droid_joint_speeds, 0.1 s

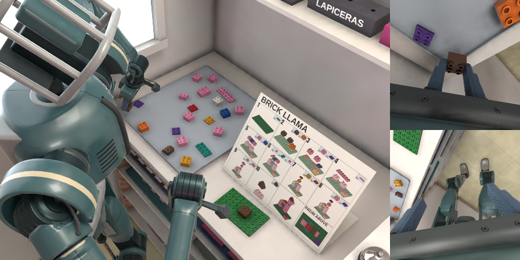R joints 50 38 -59 132 -106 98 -95, 298 -77 215, -7 26 -96, -5 -96 -26, 110. L joints 61 115 -121 119 -116 53 -3, 39 522 63, -32 10 -94, -30 -95 0, 30. Torso joints 491. Base. Camera 347 -661 1120, -3 70 -71, 100 3 -1

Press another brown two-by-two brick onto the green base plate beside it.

[0.00, -0.01, 0.00, -0.01, 0.00, 0.00, 0.00, 0.00, 0.18, -0.38, 0.22, 0.44, -0.12, 0.61, 0.55, 1.00, 0.000, 0.000, 0.000, 0.00]
